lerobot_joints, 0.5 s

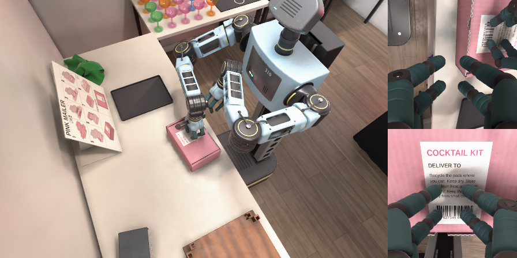R joints 68 16 -78 99 -112 98 -19, 420 5 909, 3 0 -100, 12 -99 0, 24, tips 19 -21 131, 19 19 131, -19 18 131, -19 -21 131. L joints 93 4 -93 122 -103 96 124, 300 -45 975, 31 4 -95, 94 12 31, 16, tips 19 16 131, 19 -16 131, -19 -16 131, -19 15 131. Torso joints 701. Base. Camera 664 482 1886, -23 -44 -87, -90 43 2
{"right_j1.pos": 68.3, "right_j2.pos": 16.3, "right_j3.pos": -77.7, "right_j4.pos": 98.5, "right_j5.pos": -111.9, "right_j6.pos": 97.8, "right_j7.pos": -18.6, "right_grip.pos": 21, "right_thumb_x.pos": 18.7, "right_thumb_y.pos": -20.6, "right_thumb_z.pos": 131.3, "right_index_x.pos": 18.6, "right_index_y.pos": 19.2, "right_index_z.pos": 131.3, "right_middle_x.pos": -18.6, "right_middle_y.pos": 17.9, "right_middle_z.pos": 131.2, "right_ring_x.pos": -18.6, "right_ring_y.pos": -21.2, "right_ring_z.pos": 131.3, "left_j1.pos": 93.4, "left_j2.pos": 4.3, "left_j3.pos": -92.7, "left_j4.pos": 122.0, "left_j5.pos": -103.3, "left_j6.pos": 96.5, "left_j7.pos": 124.3, "left_grip.pos": 14, "left_thumb_x.pos": 18.8, "left_thumb_y.pos": 16.1, "left_thumb_z.pos": 131.1, "left_index_x.pos": 18.6, "left_index_y.pos": -16.2, "left_index_z.pos": 131.4, "left_middle_x.pos": -18.6, "left_middle_y.pos": -16.5, "left_middle_z.pos": 131.4, "left_ring_x.pos": -18.6, "left_ring_y.pos": 15.4, "left_ring_z.pos": 130.5, "t1.pos": 700.7, "forward.pos": 0.0, "left.pos": 0.0, "turn_left.pos": 0.0}

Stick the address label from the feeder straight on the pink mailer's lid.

{"right_j1.pos": 68.3, "right_j2.pos": 17.7, "right_j3.pos": -77.6, "right_j4.pos": 103.5, "right_j5.pos": -111.5, "right_j6.pos": 99.2, "right_j7.pos": -15.3, "right_grip.pos": 23, "right_thumb_x.pos": 18.6, "right_thumb_y.pos": -21.2, "right_thumb_z.pos": 131.6, "right_index_x.pos": 18.6, "right_index_y.pos": 20.3, "right_index_z.pos": 131.4, "right_middle_x.pos": -18.6, "right_middle_y.pos": 21.1, "right_middle_z.pos": 131.1, "right_ring_x.pos": -18.6, "right_ring_y.pos": -20.6, "right_ring_z.pos": 131.3, "left_j1.pos": 93.5, "left_j2.pos": 4.3, "left_j3.pos": -92.6, "left_j4.pos": 122.0, "left_j5.pos": -103.4, "left_j6.pos": 96.5, "left_j7.pos": 124.3, "left_grip.pos": 15, "left_thumb_x.pos": 19.0, "left_thumb_y.pos": 15.7, "left_thumb_z.pos": 130.2, "left_index_x.pos": 18.6, "left_index_y.pos": -16.0, "left_index_z.pos": 131.5, "left_middle_x.pos": -18.6, "left_middle_y.pos": -16.2, "left_middle_z.pos": 131.4, "left_ring_x.pos": -18.6, "left_ring_y.pos": 15.5, "left_ring_z.pos": 130.5, "t1.pos": 700.5, "forward.pos": 0.0, "left.pos": -0.1, "turn_left.pos": 0.0}
